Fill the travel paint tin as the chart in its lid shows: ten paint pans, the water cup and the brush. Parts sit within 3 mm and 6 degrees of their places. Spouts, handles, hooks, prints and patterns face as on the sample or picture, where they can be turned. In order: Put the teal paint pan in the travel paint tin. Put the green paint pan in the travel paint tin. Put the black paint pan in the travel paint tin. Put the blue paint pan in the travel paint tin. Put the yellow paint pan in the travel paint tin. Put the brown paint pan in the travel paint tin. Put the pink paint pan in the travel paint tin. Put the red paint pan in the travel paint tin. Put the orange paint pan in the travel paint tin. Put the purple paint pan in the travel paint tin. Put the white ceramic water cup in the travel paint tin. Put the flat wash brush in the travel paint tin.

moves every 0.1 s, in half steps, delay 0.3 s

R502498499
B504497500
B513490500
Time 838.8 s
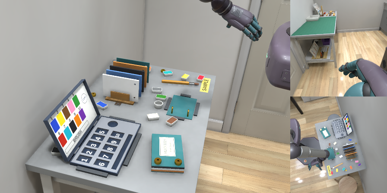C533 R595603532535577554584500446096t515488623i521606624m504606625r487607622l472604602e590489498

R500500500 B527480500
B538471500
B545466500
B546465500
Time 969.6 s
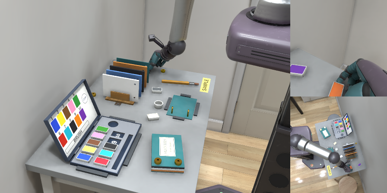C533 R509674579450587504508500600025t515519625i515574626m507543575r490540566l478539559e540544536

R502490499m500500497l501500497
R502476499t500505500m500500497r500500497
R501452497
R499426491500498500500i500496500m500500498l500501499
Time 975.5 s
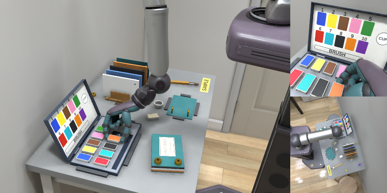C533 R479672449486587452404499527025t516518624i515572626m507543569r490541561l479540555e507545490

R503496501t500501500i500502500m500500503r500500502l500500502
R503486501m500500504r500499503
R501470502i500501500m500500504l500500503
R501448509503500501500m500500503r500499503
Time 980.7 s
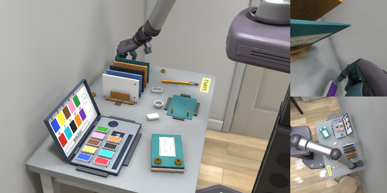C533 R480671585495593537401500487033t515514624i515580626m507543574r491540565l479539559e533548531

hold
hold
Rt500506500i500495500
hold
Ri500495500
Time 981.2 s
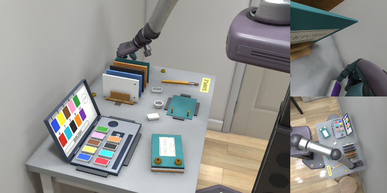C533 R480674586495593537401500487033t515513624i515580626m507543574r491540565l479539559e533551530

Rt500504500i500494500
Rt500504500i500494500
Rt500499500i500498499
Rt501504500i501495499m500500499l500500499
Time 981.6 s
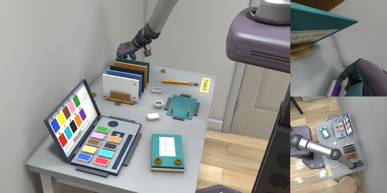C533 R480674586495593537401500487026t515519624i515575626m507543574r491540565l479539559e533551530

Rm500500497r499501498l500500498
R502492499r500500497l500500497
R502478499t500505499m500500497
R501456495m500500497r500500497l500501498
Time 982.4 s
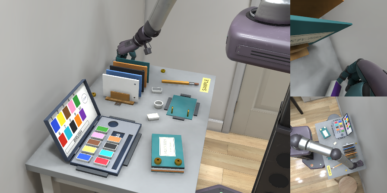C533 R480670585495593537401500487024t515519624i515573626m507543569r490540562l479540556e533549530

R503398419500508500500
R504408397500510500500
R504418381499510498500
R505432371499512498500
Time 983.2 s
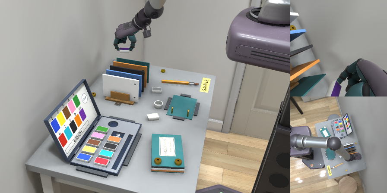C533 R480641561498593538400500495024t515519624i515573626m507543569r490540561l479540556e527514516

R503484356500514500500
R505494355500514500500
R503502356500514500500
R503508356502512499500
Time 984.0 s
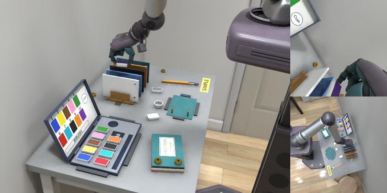C533 R481636515503593537400500509024t515519624i515573626m507543569r490540561l479540556e513503474

R503538361500512500500
R501544362500512500500
R501548365500512500500
R502556371500512500500
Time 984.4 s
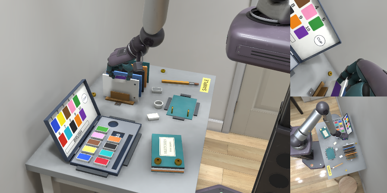C533 R481641492506593537401500516024t515519624i515573626m507543569r490540561l479540556e512507449

R503564380500512500500
R503574396
R503580419500506500500
R502578445500504500500
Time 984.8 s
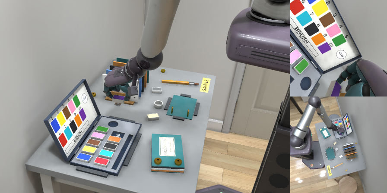C533 R481649471509593537403500523024t515519624i515573626m507543569r490540561l479540556e517516424

R502572468
R502558485
R501544495
R502528499
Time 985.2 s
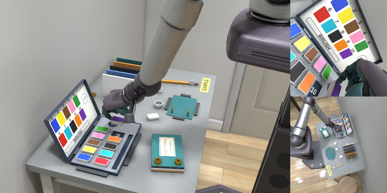C533 R481662458510592537403500526024t515519624i515573626m507543569r490540561l479540556e525531407

hold
hold
Rt501504499r500501499l500500499
hold
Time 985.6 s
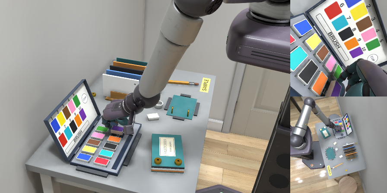C533 R481669456510592537404500526024t515519624i515573626m507543569r490540561l479540556e526539405

hold
hold
hold
R505498504
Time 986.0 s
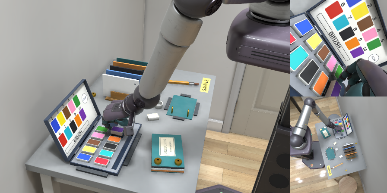C533 R481669456510593537404500526024t516519624i515573626m507543569r490541560l478540555e526540405

hold
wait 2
R501498502
hold
hold
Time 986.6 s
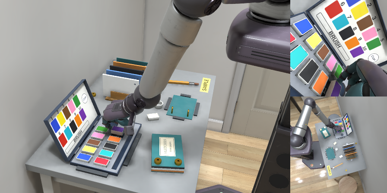C533 R481669457510593537404500526024t516519624i515573626m507543569r490541560l478540555e525540405

R503504501
R503508501
R503512501
R503512501499500503500
R503510501
R503508501
R503506501
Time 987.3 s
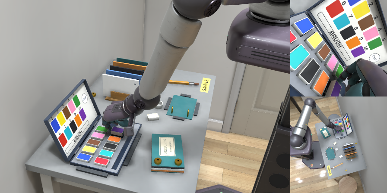C533 R481670457510592537404500526024t516519624i515573626m507543569r490541560l478540555e525541406

hold
hold
hold
Rt500503500i500497500
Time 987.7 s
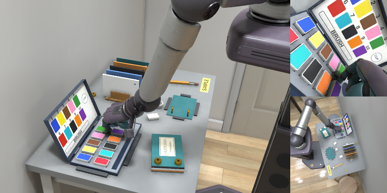C533 R481672457509593536404499526024t516519624i515573626m507543569r490541560l478540555e525542406

Rt500501500i500499500
Rt500499500i500501500
Rt500498500i500502500
Rt500498500i500502500
hold
R503496501
R503484501
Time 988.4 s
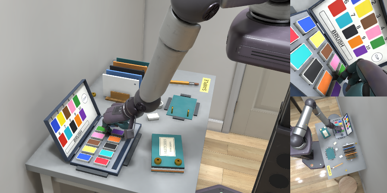C533 R481672457509593536404499526026t515518624i515574626m507543569r490541560l478540555e525543406

R504470502t500501500i500502500m500500501r500500501l500500501
R507458508497504499500m500500503r500500502l500500502
R512450516494510501500i500501500m500500504r500499503
R520452530488518503500m500500504r500499503l500500502
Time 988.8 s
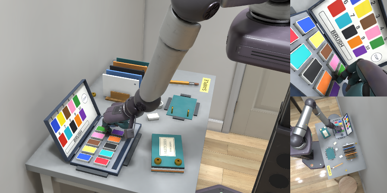C533 R481671457509593536404499526028t515517624i515575626m507543569r490541560l478540555e525542406

R528458539482526506500t500499501r500499503l500500502
R537468550477532509500
R540474555475536513500r500500502
R545478559473540514500l501499502
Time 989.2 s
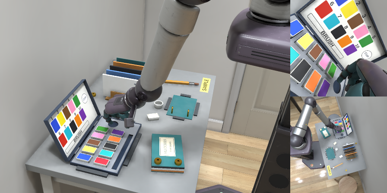C533 R482664459511594532405500532027t515518624i515577626m507543573r490540564l478540557e524534408

R547480560473540516500
R547484560474542518500l501499501
R547486560475540520500
R547490560476542519500
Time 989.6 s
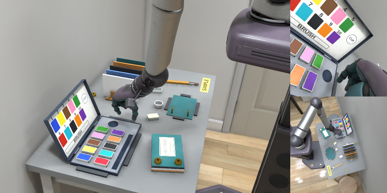C533 R488660467509598517414499550029t515517625i515577626m507543574r490540566l479539559e515525422

R547492560477540521500
R549494559478542522500
R551496558479542524500
R551498558480542526500
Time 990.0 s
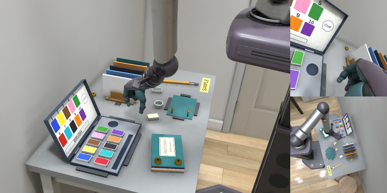C533 R495658476501600502427499569029t515517625i515577626m507543574r490540566l479539560e509521441

R551500558482540525500
R551502558483540526500
R551504558486540527500e496542586
R550506556487542529500e499550580
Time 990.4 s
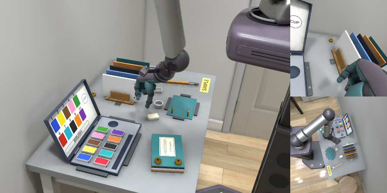C533 R502658485487599492445499584029t515517625i515577626m507543574r490540566l479539560e505523459

R552508555490542529500
R551512554491540528500
R549518550493538527500
R542526543495532524500
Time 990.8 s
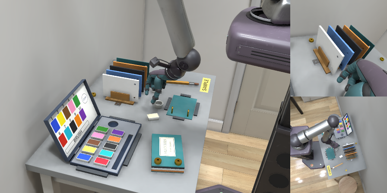C533 R509659494471595489465500594029t515517625i515577626m507543574r490540566l479539560e504529473

R533532536496526521500
R522538524499518514500
R514538515
R509530507500506504500
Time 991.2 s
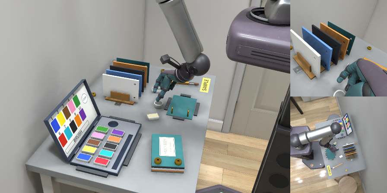C533 R516661502455589493485500599029t515517625i515577626m507543574r490540566l479539560e505539485

hold
hold
hold
hold
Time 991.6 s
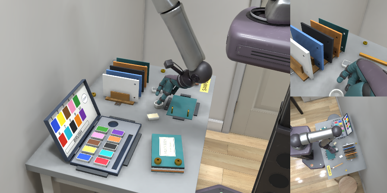C533 R518667505450587496492500600029t515517625i515577626m507543574r490540566l479539560e506548489

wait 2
R503512501
R505524501
R507534500
R507534500
R504524500
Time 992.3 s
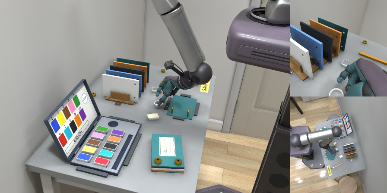C533 R518668505450587496492500600029t515517625i515577626m507543574r490540566l479539560e506550489

hold
hold
hold
hold
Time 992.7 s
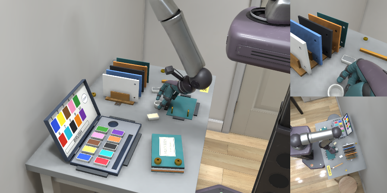C533 R519673505450587496492500600029t515517625i515577626m507543574r490540566l479539560e507555489

hold
Rt500506500i500494500
hold
Rt500506500i500494500
Rt500506500i500494500
Rt500506500i500494500
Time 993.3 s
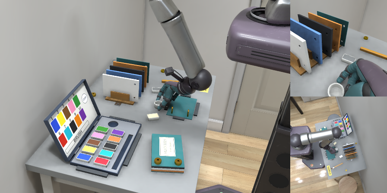C533 R519674505450587496492500600025t515519625i515574626m507543574r490540566l479539560e507555489

Rt499503499i500496499
R503498501t500505498i501495498m500500498r500501498l500500498
R503488501m500500497r500500497
R500474500l500500497
R495460496m500500497r500500497
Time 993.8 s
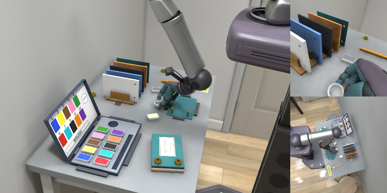C533 R519673505450587496492500600019t515523625i515570626m507543574r490540566l479539560e507555489

R487452489500498500500
R471452475500496500500l500501498
R454454462500494500500
R434460444500492500500m500500499r499501499e487434452
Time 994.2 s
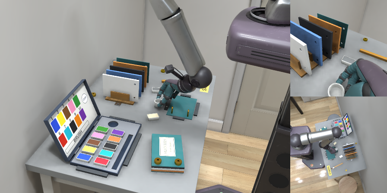C533 R518671505450587496492500600018t515523624i515570625m507543570r490540563l479539557e507552489

R417466431500490500500e489436442
R404472420498488501500e490436436
R397478417498488501500
R393486417498488501500
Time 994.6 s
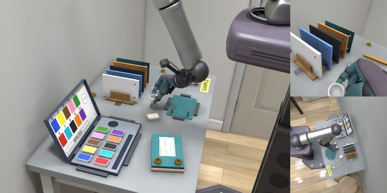C533 R512663500451587495489500599018t515523624i515570625m507543569r490541561l479540555e505543485

R393492417500488500500
R401502424500488500500
R411508432500488500500
R431520446
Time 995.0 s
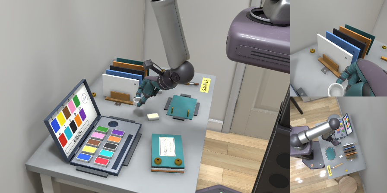C533 R496660487451587491483500599018t515523624i515570625m507543568r490541561l478540555e504534475

R450528460500494500500
R472536477500496500500
R486540488
R495536496
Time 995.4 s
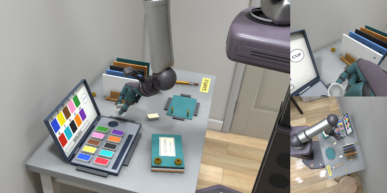C533 R481661475452587488477500597018t515523624i515570625m507543568r490541561l478540555e503532468

R499528498
R503516501t502505499
hold
hold
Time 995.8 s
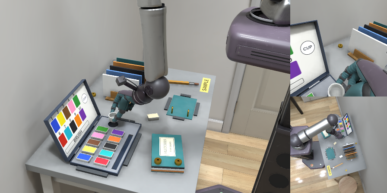C533 R477667472452587488475500597018t515523624i515570625m507543568r490541561l478540555e503538466

R503500501
hold
hold
hold
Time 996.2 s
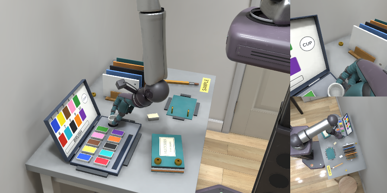C533 R477669472452587488475500597018t516523624i515570625m507543568r490541561l478540555e503540466

R501502502t499504500
R500508500502500499500
R500512500
R500512500
R503510501
R503508501
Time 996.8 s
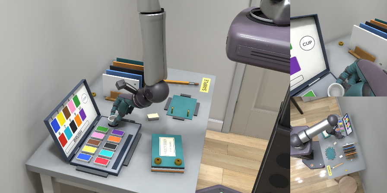C533 R476670472452587488475500597019t516523625i515569625m507543568r490541561l478540555e503541466

R503506501
hold
hold
hold
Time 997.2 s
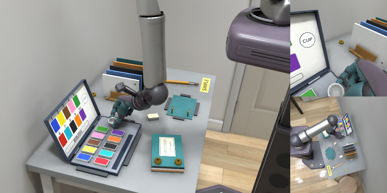C533 R476672471453587488475500597019t515523625i515569625m507543568r490541561l478540555e503543465

Rt500502500i500498500
Rt499500500i500499500
Rt500498500i500502500
Rt500497500i500503500
hold
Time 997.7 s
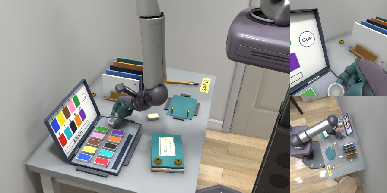C533 R476672471453587488475500597019t516523625i515570625m507543568r490541561l478540555e503543465

Ri500501500
hold
Rt499498500i500499500
R503492501
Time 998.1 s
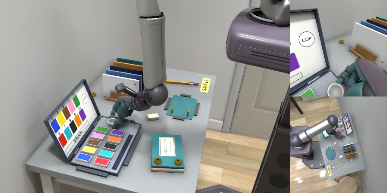C533 R476672472453587488475500597023t516521625i515573625m507543568r490541561l478540555e503543465

R503480501
R507464503t499498500m500500501r500500501l500500501
R512452509500502500500t500500499i500501500m500500503r500500502l500500502
R528446520500504500500t500501500m500500504
R549446536499508498500m499500504r500500502l500500502
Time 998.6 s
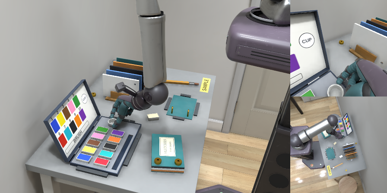C533 R476671471453587488475500597024t515519625i515572625m507543568r490541561l478540555e503542465

R574450554501510497500t500501500i500501500r500500502
R592456569501512497500m500500502r500500502l500500502
R604462580502514499500r500500502l501500501
R609468589500516500500l501500501
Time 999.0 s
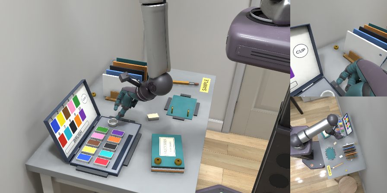C533 R481663475453588489478500597024t515519625i515573625m506543573r490541563l478540557e503535467

R607474594499516498500r500499501
R602480600499516498500l500499501
R596486606501514497500
R591490613501514497500
